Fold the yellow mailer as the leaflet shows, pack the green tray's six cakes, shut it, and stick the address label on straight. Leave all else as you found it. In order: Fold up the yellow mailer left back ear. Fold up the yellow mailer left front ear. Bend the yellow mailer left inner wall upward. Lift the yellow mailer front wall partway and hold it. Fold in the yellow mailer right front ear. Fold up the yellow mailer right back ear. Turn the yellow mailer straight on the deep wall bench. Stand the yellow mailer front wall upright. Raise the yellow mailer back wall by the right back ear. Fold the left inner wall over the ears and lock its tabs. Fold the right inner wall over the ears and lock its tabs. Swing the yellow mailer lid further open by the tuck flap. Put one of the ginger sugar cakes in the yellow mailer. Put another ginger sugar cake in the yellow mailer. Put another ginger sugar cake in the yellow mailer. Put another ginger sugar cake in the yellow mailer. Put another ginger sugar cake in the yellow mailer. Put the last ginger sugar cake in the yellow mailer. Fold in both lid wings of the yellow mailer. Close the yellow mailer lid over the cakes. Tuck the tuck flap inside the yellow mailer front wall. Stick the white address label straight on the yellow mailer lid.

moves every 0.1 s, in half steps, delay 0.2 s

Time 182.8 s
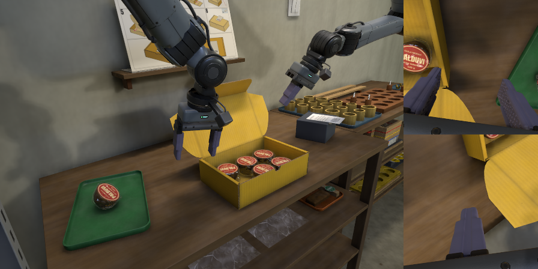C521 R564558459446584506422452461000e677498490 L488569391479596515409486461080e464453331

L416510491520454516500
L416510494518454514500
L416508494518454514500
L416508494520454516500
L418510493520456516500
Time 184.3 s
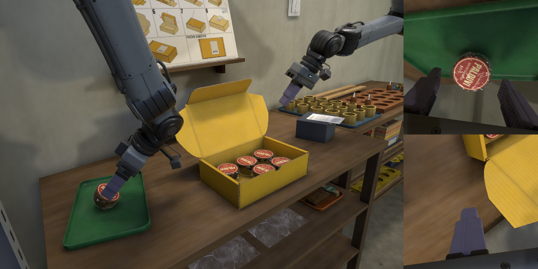C521 R564558459446584506422452461000e677498490 L439582384434575504494500400080e463463338

L482518502
L466536502
L467538504
L476528503
L486518500
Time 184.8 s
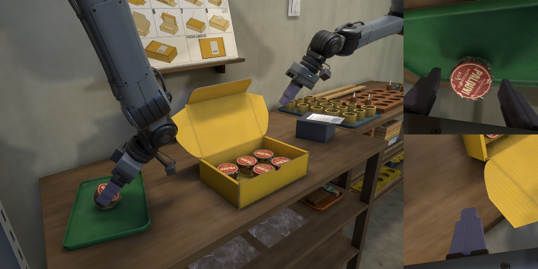C521 R564558459446584506422452461000e677498490 L434587384434575504494500400080e463465340

L490510499500500500497
hold
hold
hold
hold
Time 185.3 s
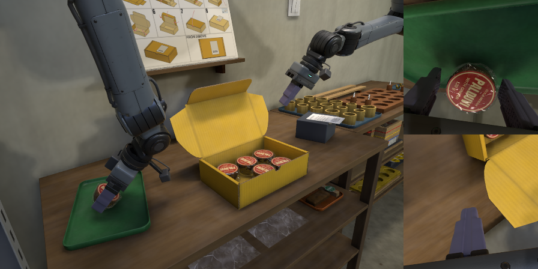C521 R564558459446584506422452461000e677498490 L431591384434575504494500400080e463468343

L500500500500500500497
hold
L500500500500500500497
hold
L500500500500500500497
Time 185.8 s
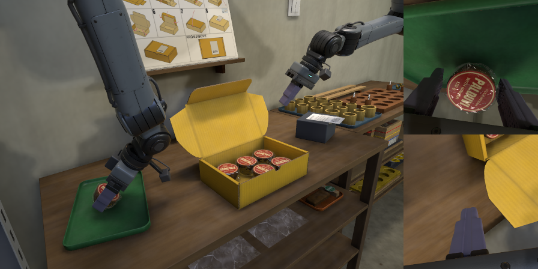C521 R564558459446584506422452461000e677498490 L431591384434575504494500400071e463468343

hold
L500500500500500500497
hold
L500500500500500500497
hold
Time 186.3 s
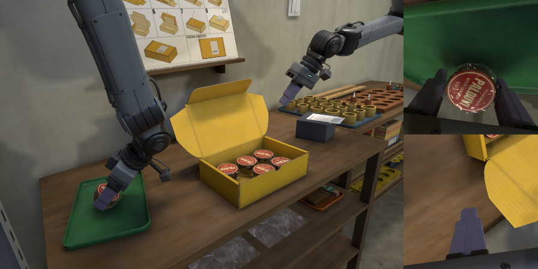C521 R564558459446584506422452461000e677498490 L431591384434575504494500400065e463468343

L500500500500500500497
hold
L500500500500500500497
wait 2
L500492500500500500497
L500450500
L503410501497502499500
L526412496492514495500
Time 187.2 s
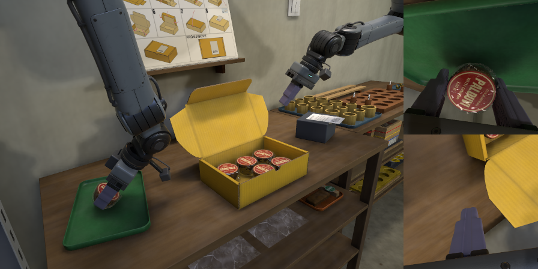C521 R565558459446584506422452461000e677498490 L432589384434575504494500400060e463468342

L555440494490528492500
L582472491485538488500
L592488489482544486500
L596494487482548486500
L598494486482548486500
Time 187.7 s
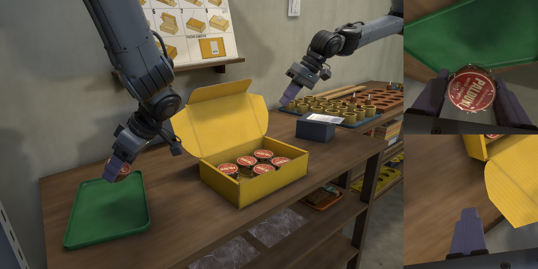C521 R564558459446584506422452461000e677498490 L443573383440579510475493403060e465454329

L598496486482548486500
L596496487480548484500
L596494484480548484500
L596492484482548486500
L598494486482548486500
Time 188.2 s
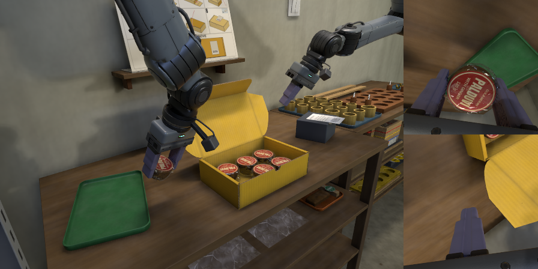C521 R564558459446584506422452461000e677498490 L472571380461590518430484430060e469449323

L596496492480546484500
L592500508480546484500
L591506528480548484500e478540544
L588510542480548484500e466556573
L584510547482548486500
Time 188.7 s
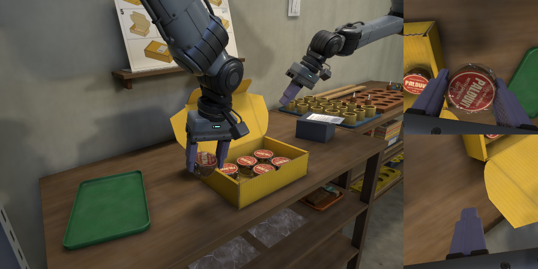C521 R564558459446584506422452461000e677498490 L496570378481597515407487466060e469449323

L581510546482546486500
L574508543482544486500
L544504529487528491500
L514502510494508499500
hold
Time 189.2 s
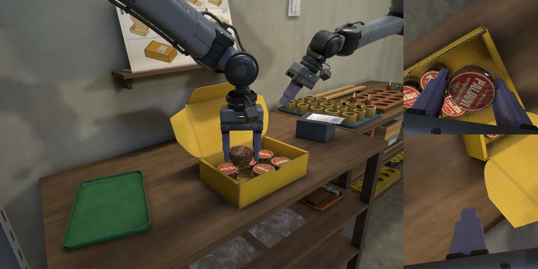C521 R564558459446584506422452461000e677499490 L520573391500600501401500515060e460467349

hold
hold
hold
L499528498
L499556498e507518507
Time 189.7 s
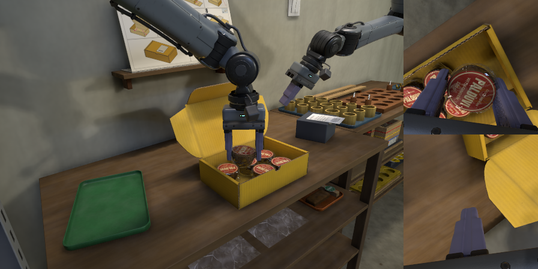C521 R564558459446584506422452461000e677499490 L521573391500600500401500515060e460470354

L502568499e508524514
L498564501e512528511
L500552500e509524511
L500538500
L500524500
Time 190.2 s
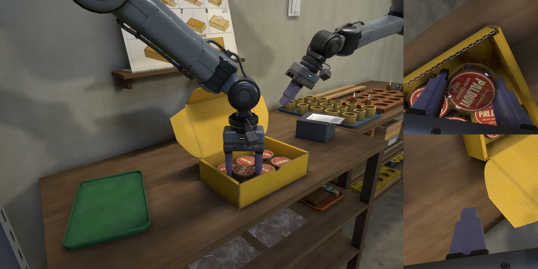C521 R564558459446584506422452461000e677498490 L520588391500600500401500515060e462475357

L500512500500500500507
L500504500
hold
hold
hold
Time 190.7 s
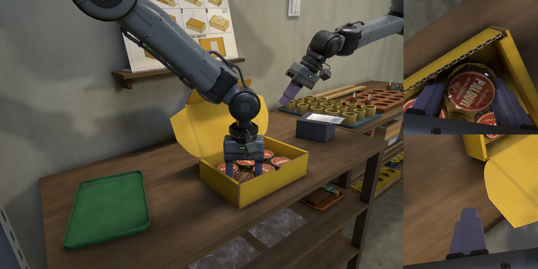C521 R564558459446584506422452461000e677498490 L520593391500600500401500516060e463478358

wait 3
L500472500
L500436500
L498396501e480452479
L492374498502498499460e477434474
L460406489506486494460e488412420
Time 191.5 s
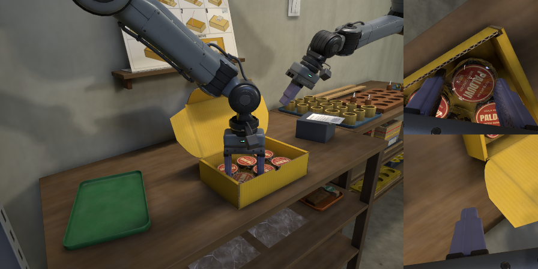C521 R564558459446584506422452461000e677498490 L521586391500600500401500516067e462475356

L429454481510470486460e512400368
L410474481517464482500
L402472491522462482500
L399468504520460483460
L398468519519460481460
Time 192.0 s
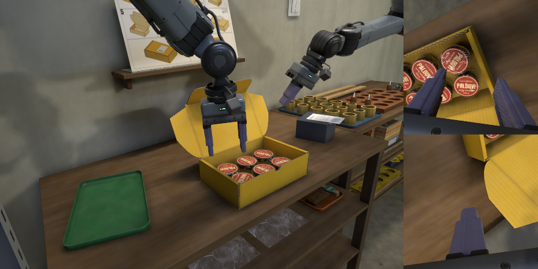C521 R564558459446584506422452461000e677498490 L507565388508599509400508498059e463452332

R486508508 L402468528519462481470
R472516515 L403468530519462481500
R463520521 L420490545519460481500
R462522522 L443520567519460481500
R464522525 L463542587519462481500
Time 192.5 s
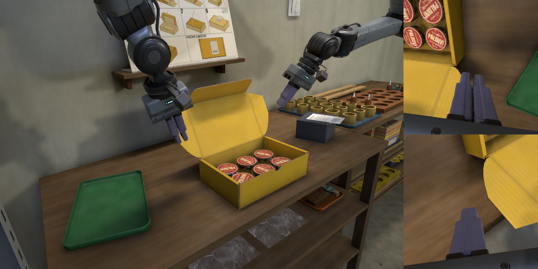C521 R561560461446584506422452461000e675500490 L480557392517593532411528465000e473440316

R464520522 L471550589518462484500
R475512513 L483536560512474490500
hold
L501502502
L502502499500500500500
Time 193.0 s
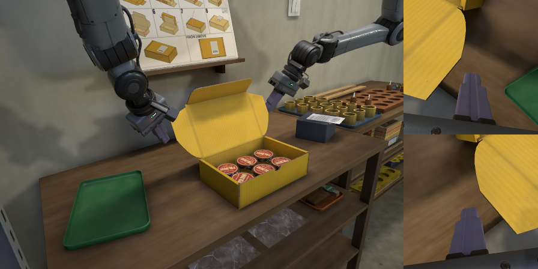C521 R552565466446584506422452461000e667505490 L469565412517584552432548445000e465448328

hold
hold
L502500499
hold
L502500499
hold
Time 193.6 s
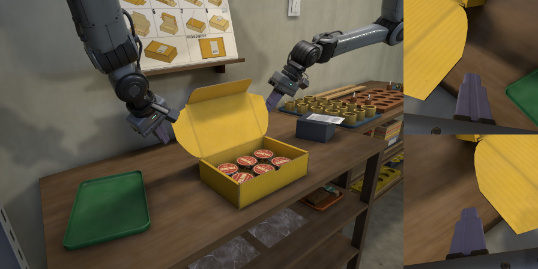C521 R552565466446584506422452461000e667505490 L469565412517584552432549445000e465448328

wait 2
R492496484 L517494501
R485490469 L533490500
R490488469 L530488495
R500490477e496502500 L521488489
R502490477 L522488491
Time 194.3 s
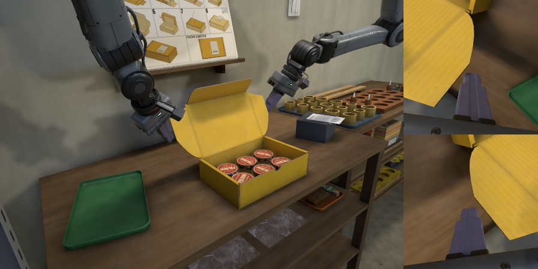C521 R550564463446584506422452461000e665507488 L473564412517584552432548445000e466448327

R499488472 L526488493
R496484463498492501500 L535484492502508499500
R490480454499484503500 L547480492501516497500
R485478446498478504500 L556478491501524497500
R483482440498474501500 L561484488501526497500
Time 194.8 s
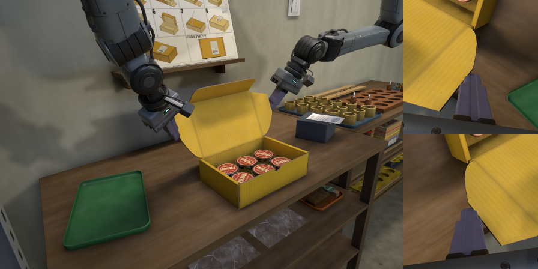C521 R552562457447584506421453460000e665507488 L477562408516584551432547444000e468445323

R483496435500474500500 L565496487502526499500
R477510437498478501500e463520490 L566510492502524499500
R468518456498486501500e458520489 L556518510
R458520482 L538520530499504498500
R453522496 L524522542
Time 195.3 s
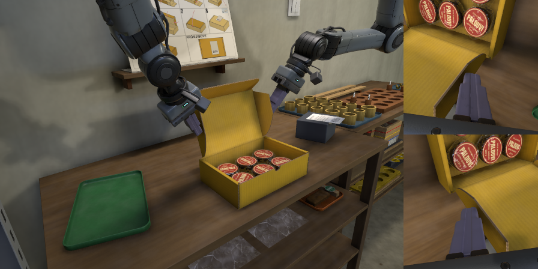C521 R548558442446584494432452444000e658511485 L492558406527584547422548461000e469445322

R455522507 L514522545e475530551
R459522514 L506522543500500500500
R464522518 L498520542
R469524519 L496524535
R474524519 L494526532
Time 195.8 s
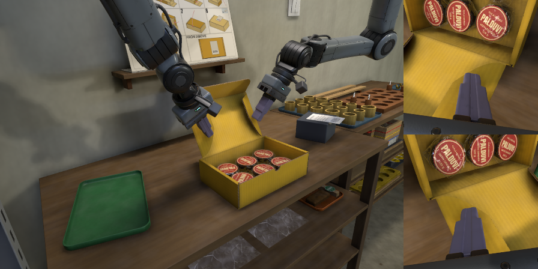C521 R536564439446584491434452442000e648516481 L500564416530584546420548464000e463452333

R478524518 L494524528
R484520512 L496522519
R493514507 L497514511
R500500500 L500500500
R522476486 L503474475
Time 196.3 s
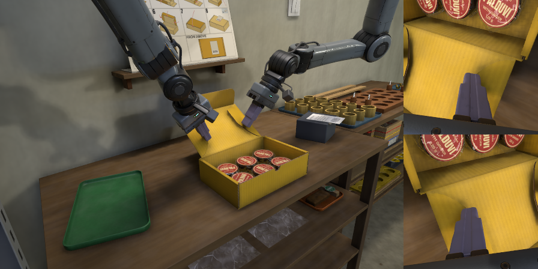C521 R530570444446584492434452442000e643517480 L498570423530584546420548463000e460458342

R545454474e536490508 L502454447
R568456474 L495454428
R578468484 L483466423
R580486504 L463486429
R575500519 L451500441
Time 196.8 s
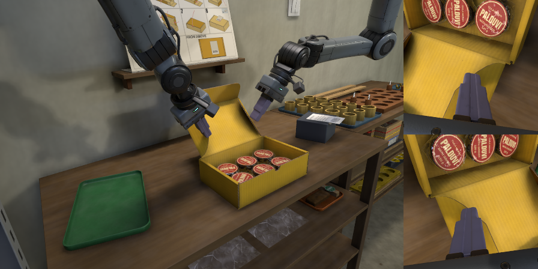C521 R536564441446584491435451442000e650515482 L498564416530584546420548464000e464451331

R548502517e543472523 L464504466
hold
R498500501 L496500498
hold
hold
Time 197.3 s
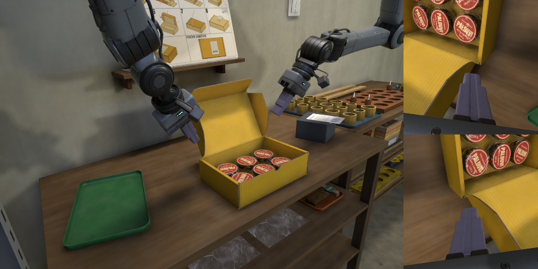C521 R554562443446584491435452442000e664508487 L490562401530584546420549464000e469444321

hold
L499500503
hold
hold
hold
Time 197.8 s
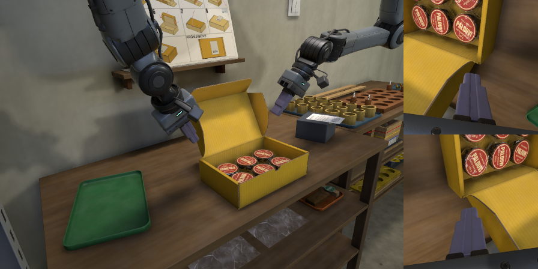C521 R553562442446584491435452442000e664508487 L490562401530584546420548464000e469444322

R515498486500502496500 L474488533496500505500
R529498470499502494500 L445476567490500511500
R534498464497504492500 L434470584490500514500
R533496465497504492500 L441472582489500516500
R533496463499502494500 L460474587487496520500e463510573
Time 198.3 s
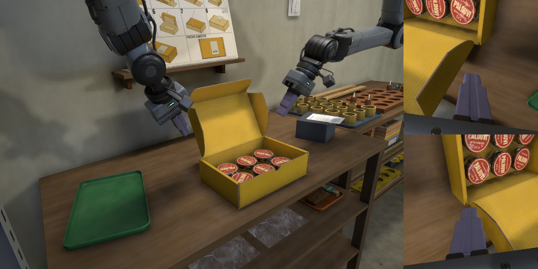C521 R557561438448585491432453443000e665508486 L482558411525587542418543462000e467446325

R532496464500502493500 L482476592486494523500e461510588
R530496465499504491500 L525482581491496515500e470518585
R524494459497504492500 L569492561
R514494454499502494500 L590496550498500501500
R500492455499502494500 L591496540
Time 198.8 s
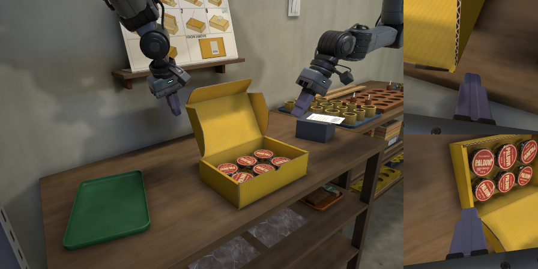C521 R566560428455589492427458446000e665509485 L479552433511594534414526456000e458450344

R490492457499502494500 L573486497
R487492454 L555476444
R485492450498500497500 L545480417
R486490455499500494500 L545490417
R489492455 L547500421492500495500e513486457
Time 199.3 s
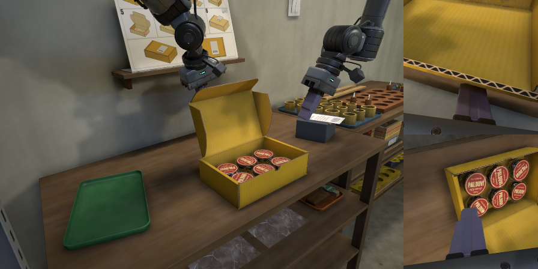C521 R565558416458590491425460447000e644513489 L499548432510594533414525455000e456453351

R484490456500500496500 L547510424485500491500
R482490457500500496500 L537518434481500488500
R486490455497500495500 L536526437481500488500
R486490455497500495500 L533536444481500488500
R487492454500500496500 L532542449484500489500
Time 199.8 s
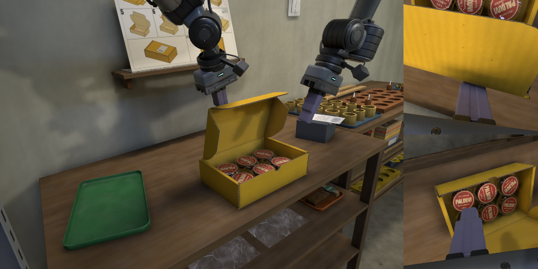C521 R561556403463592490423463448000e627516483 L511550412516596523416526452000e459451341

R484492456500500496500 L526548455490500495500
R485490457 L522550460
R495494473 L516532473
R497498492499500498500
hold
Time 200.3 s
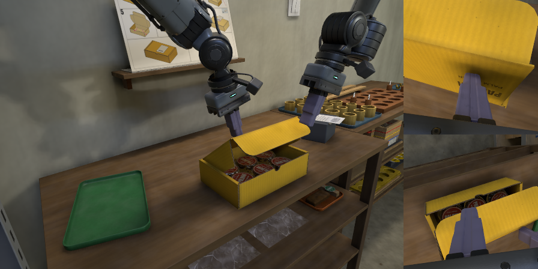C521 R558553391466593489422465448000e618519472 L518562400522597513417526450000e460456341

hold
hold
R495536515500496500500 L503500498500496500500
R492572529500494500500 L507502496500494500500
R498570527500496500500 L511506491
